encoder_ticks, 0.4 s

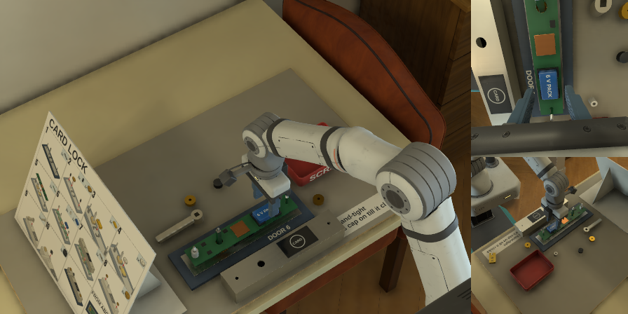R joints -17 22 101 0 57 -80, 554 147 883, 0 0 -100, 99 12 0, 46. Torso joints 353. Camera -289 591 2261, 56 -25 -79, -45 -89 -3
1860,2301,3201,2048,2691,1135,46,353

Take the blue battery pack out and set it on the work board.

1859,2304,3203,2050,2688,1135,46,353
